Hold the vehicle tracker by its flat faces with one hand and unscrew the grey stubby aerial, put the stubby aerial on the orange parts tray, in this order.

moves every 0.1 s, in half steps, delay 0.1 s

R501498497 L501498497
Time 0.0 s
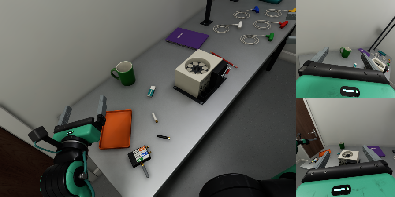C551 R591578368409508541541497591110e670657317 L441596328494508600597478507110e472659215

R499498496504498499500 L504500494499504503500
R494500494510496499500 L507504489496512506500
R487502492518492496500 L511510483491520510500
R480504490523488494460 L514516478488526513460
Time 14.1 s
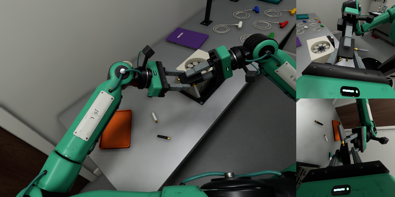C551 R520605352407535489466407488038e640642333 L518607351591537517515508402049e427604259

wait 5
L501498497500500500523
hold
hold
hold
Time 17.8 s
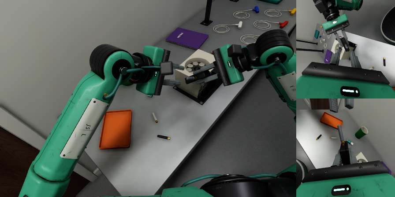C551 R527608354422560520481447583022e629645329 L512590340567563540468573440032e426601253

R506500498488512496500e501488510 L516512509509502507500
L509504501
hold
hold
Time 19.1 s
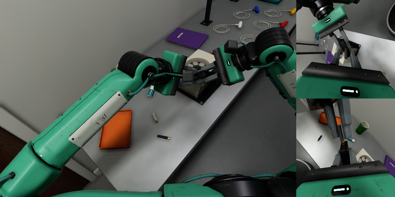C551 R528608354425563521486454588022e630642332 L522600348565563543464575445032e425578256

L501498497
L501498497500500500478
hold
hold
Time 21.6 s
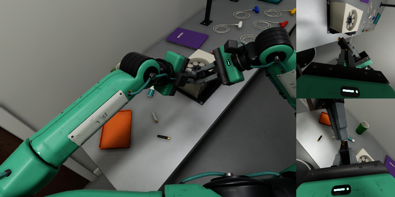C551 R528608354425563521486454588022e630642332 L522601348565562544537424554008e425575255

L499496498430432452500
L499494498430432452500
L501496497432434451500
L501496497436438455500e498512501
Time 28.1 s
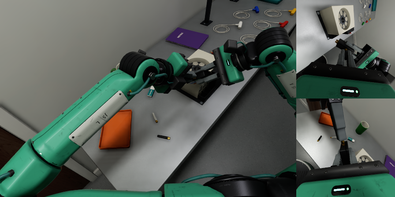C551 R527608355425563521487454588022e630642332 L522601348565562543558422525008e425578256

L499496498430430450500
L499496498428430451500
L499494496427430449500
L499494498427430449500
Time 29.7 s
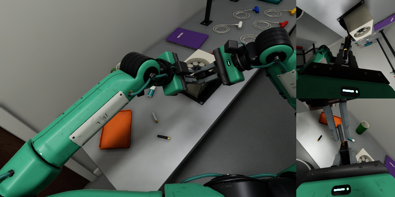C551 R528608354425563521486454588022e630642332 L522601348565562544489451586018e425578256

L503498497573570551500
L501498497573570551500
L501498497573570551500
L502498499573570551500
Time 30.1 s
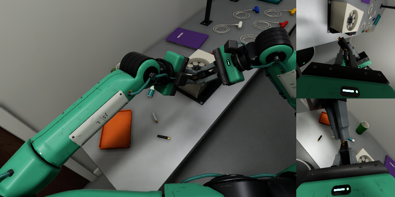C551 R528608354425563521486454588022e630642332 L522601348565562543547422541018e425577256

L502498499572570549500
L501498497573570551500
L503498497575570550500
L503498497573570551500
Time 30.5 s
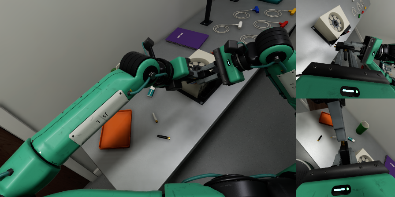C551 R528608354425563521486454588022e630642332 L522601348565562543576442469018e425577256

L501498497573570551500
L501498497572570549500
L501498497572570549500
L501498497573570551500
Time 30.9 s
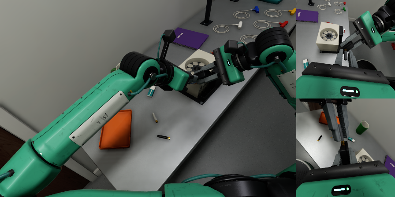C551 R528608354425563521486454588022e630642332 L522601348565562543556499417018e425578256

L503498497573570551500
L503498497573570551500
L502498499573570551500
L502498499573570551500
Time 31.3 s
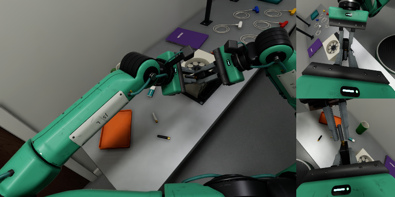C551 R528608354425563521486454588022e630642332 L522601348565562543501556417018e425578256

L501498497572570549500
L501498497572570549500
L501498497573570551500
L501498497573568551500
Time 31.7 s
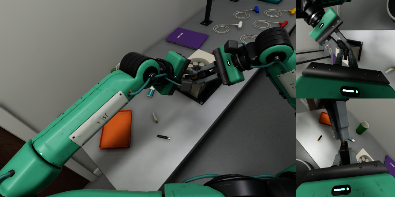C551 R528608354425563521486454588022e630642332 L522601348565562543445578470018e425578256

L503498497568566549500
L501498497542542530500
L501498497517516513500
hold
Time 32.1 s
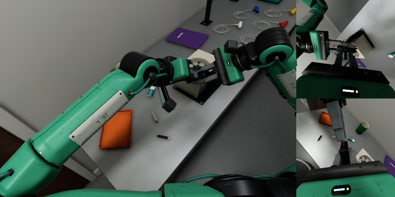C551 R528608354425563521486454588022e630642332 L522601348565562543424558531018e425577256

L503498497500500500482
hold
hold
hold
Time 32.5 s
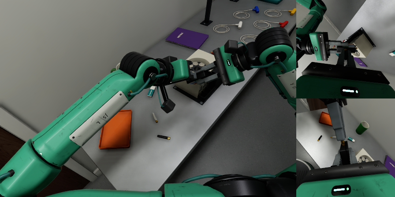C551 R528608354425563521486454588022e630642332 L522601348565562543424556533009e425578256

L501498497495496498500
L501498497472472480500
L501498497445446462500
L501498497430432450500
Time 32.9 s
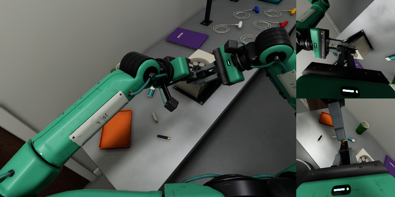C551 R528608354425563521486454588022e630642332 L522601348565562544427567514009e425578256

L501496497429430448500
L501496497428430451500
L501496497427430449500
L503496497427430449500
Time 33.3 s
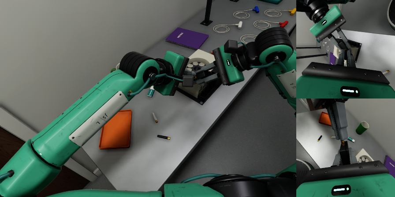C551 R528608354425563521486454588022e630642332 L522600348565563543464575445009e425578256

L501498497429430448500
L501496497430432450500
L501496497428432451500
L501496497427430449500
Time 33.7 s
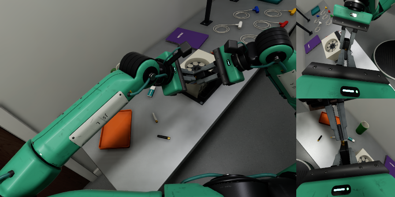C551 R528608354425563521486454588022e630642332 L522600348565563543525537410009e425578255

L501496497429430448500
L501496497429430448500
L501496497427430449500
L501496497427428449500
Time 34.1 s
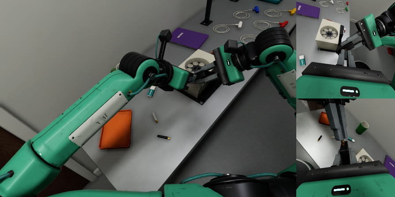C551 R528608354425563521486454588022e630642332 L522600348565562543569475432009e425578255

L501496497427430449500
L501496497427430449500e499512503
L499496498427430449500
L499496498427430449500
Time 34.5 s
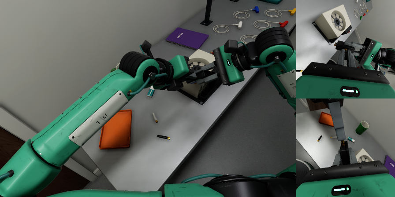C551 R528608354425563521486454588022e630642332 L522601348565563543570429498009e425578256

L499494498430430450500
L501494496430430450500
L501494496427428449500
L499494498427430449500
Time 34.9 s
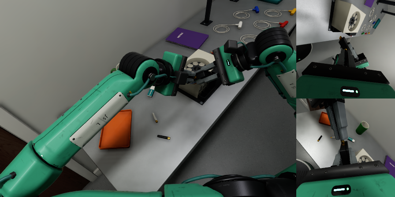C551 R527608354425563521486454588022e629642332 L522600347565562543526428564009e425580255

L499496498427430449500
L499496498427430449500
L499494496433434453500
L501494497458458470500
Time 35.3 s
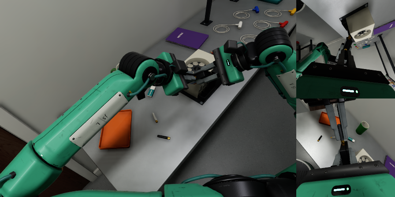C551 R527608354425563521486454588022e629642332 L522600348565562543466473590009e425580255

L501496497483484489500
hold
hold
L501496497502500499510
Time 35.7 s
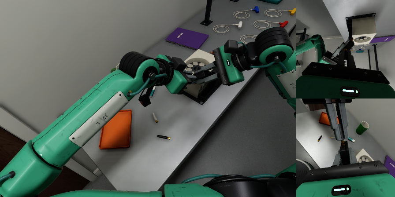C551 R528608354425563521486454588022e629642332 L522600348565562543453488587009e425579256

L504498499506506504500
L504500499531530521500
L504500499556554540500
L501498497570568548500
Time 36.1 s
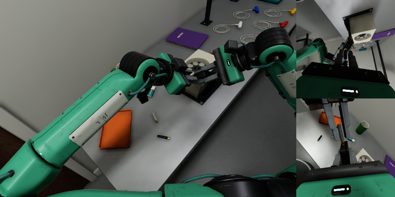C551 R528608355425563521486454588022e630642332 L522600348565562543467472590019e425578256

L501498497573570551500
L501498497573570551500
L503498497575570550500
L504498499575570550500
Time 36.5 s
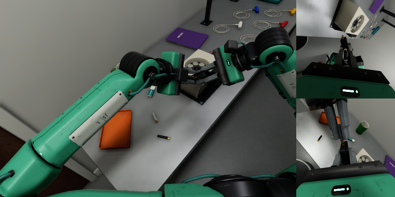C551 R528608354425563521486454588022e630642332 L522600348565563543527428564019e425578256

L501498497573570551500
L501498497573570551500
L501498497573570551500
L502498499573570551500
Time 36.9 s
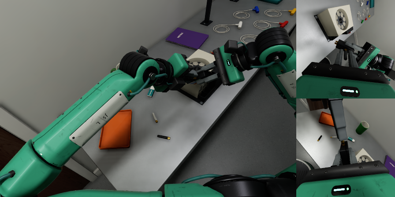C551 R528608354425563521486454588022e630642332 L522600348565562543570429496019e425578256

L501498497573570551500
L503498497573570551500
L503498497572570549500
L502498499572570549500
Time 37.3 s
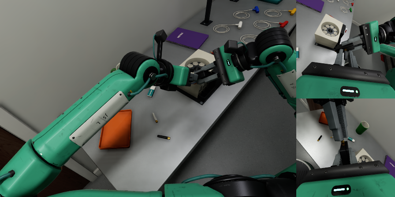C551 R528608354425563521486454588022e630642332 L522600348565563543569476432019e425578256

L501498497573570551500
L501498497573570551500
L501498497573570551500
L501498497573570551500
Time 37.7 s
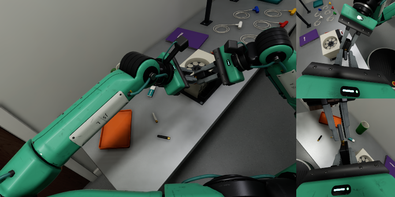C551 R528608354425563521486454588022e630642332 L522600348565562543524538410019e425578256

L503498497572570549500
L503498497573572551500
L502498499573570551500
L502498499573570551500
